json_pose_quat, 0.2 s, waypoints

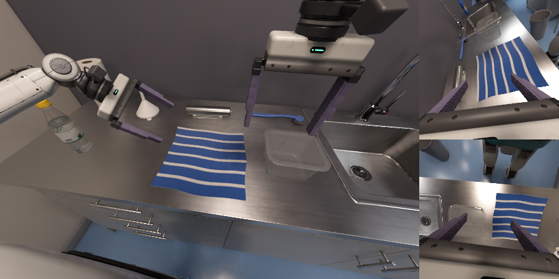R 432 -82 1144, 0 0 -100, 0 100 0, 128. L 497 247 1051, 27 -70 -66, -94 -5 -34, 128. Base. Camera 150 17 1349, 69 15 -71, 21 -98 0
{"right": {"position": [0.432, -0.082, 1.144], "rotation": [0.001, 0.000, 1.000, 0.001], "gripper": 0.128}, "left": {"position": [0.497, 0.247, 1.051], "rotation": [0.147, 0.613, -0.674, 0.384], "gripper": 0.128}, "base": [0.000, 0.000, 0.000]}

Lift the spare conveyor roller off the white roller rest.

{"right": {"position": [0.432, -0.083, 1.144]}, "left": {"position": [0.510, 0.193, 1.045], "rotation": [0.171, 0.622, -0.671, 0.366]}}
